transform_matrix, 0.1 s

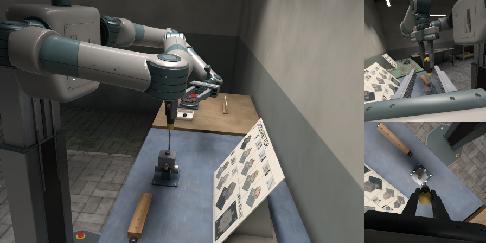R 413 119 258, 0 0 -100, -71 70 0, 33. L 450 262 286, -17 -99 -3, -99 17 1, 56. Base. Camera 743 -910 660, -25 90 -37, 96 29 6
right matrix: -0.700 -0.714 0.003 0.413 -0.714 0.700 0.001 0.119 -0.002 -0.002 -1.000 0.258; gripper: 0.033
left matrix: 0.001 -0.986 -0.168 0.450 -0.032 0.168 -0.985 0.262 0.999 0.006 -0.031 0.286; gripper: 0.056
base: 0.000 0.000 0.000

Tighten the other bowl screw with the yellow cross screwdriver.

right matrix: -0.300 -0.954 0.001 0.412 -0.954 0.300 0.001 0.119 -0.001 -0.001 -1.000 0.283; gripper: 0.000
left matrix: 0.000 -0.986 -0.168 0.450 -0.032 0.168 -0.985 0.262 0.999 0.006 -0.031 0.286
